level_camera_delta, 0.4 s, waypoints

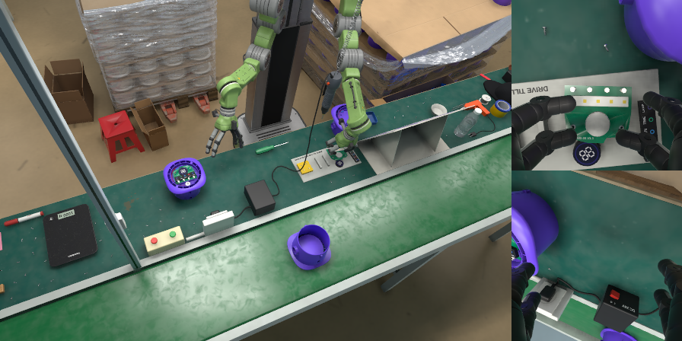R -30 1265 917, -3 89 -45, 75 32 58, 126, tips 18 -74 147, 18 74 147, -18 74 147, -18 -74 147. L 479 1364 1009, -5 98 20, 96 0 27, 69, tips 18 57 147, 18 -27 130, -18 -28 130, -18 28 130. Base. Camera 1400, 6 84 54, 100 -8 0

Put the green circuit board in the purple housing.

R500500500i500500500r500500500 L500500500500500500479t500486504i500519491m500519491r500481491
